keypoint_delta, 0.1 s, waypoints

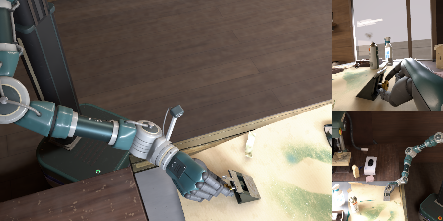R 144 774 383, 85 49 -21, 14 -59 -80, 13, tips 14 27 124, 15 65 125, 7 45 62, -11 43 56, -22 42 51. Camera 810, 1 79 62, 100 -1 0

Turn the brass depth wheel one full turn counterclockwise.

R502494494495510518498512506t501497500i500504500m500500500r500500500l501499501
